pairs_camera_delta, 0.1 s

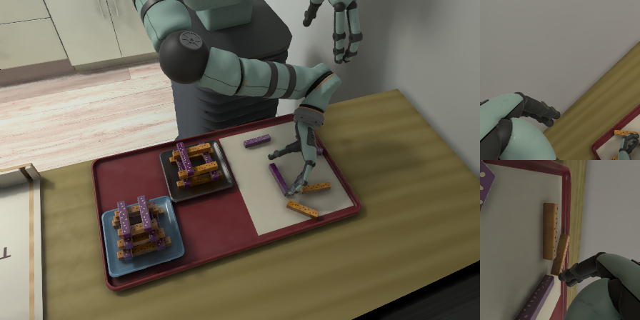R 91 29 747, -68 63 37, 38 74 -55, 81, tips 13 -10 103, 18 86 105, 3 90 106. L 130 -190 536, -5 59 80, -42 -74 52, 81, tips 13 10 103, 18 -89 104, 3 -89 105. Camera 1497, 5 -59 -80

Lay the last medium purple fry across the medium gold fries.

R: position x=-1 y=+7 z=+10 rotation rx=-0.4 ry=+0.2 rz=-0.2 thumb thumb_x=+0 thumb_y=+0 thumb_z=+0 index index_x=+0 index_y=+4 index_z=-2 middle middle_x=+0 middle_y=+0 middle_z=+0 | L: position x=+0 y=+0 z=+0
